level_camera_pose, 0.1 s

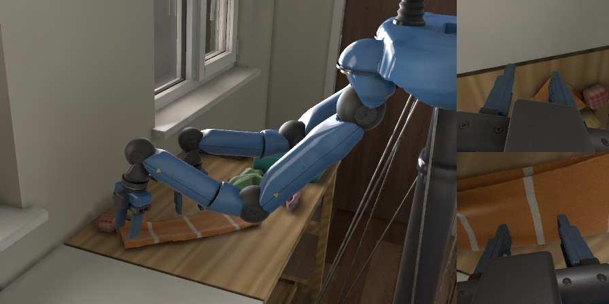R -84 802 1463, 0 100 1, 91 0 41, 63. L -236 749 1239, -17 98 0, -75 -13 65, 46. Base. Camera 875, 2 39 92, 100 -4 0
R479701616500600501591500541063 L441687560483598500425487565046 B500500500

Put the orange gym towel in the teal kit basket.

R479702616 L441689560483598500425487565046
